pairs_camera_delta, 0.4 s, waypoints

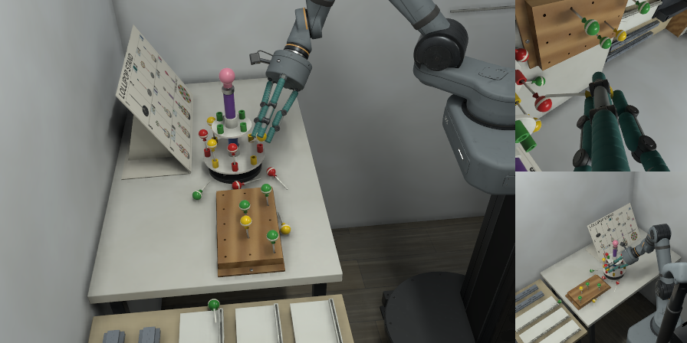R 11 -90 1247, -38 92 -10, 76 25 -60, 24. Base. Camera 906, -4 -77 -63

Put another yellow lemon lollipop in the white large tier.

position x=+3 y=-62 z=+74 rotation rx=-22.3 ry=+13.7 rz=+1.1 grip=-8 | base forward=+0 left=+0 turn_left=+0.0
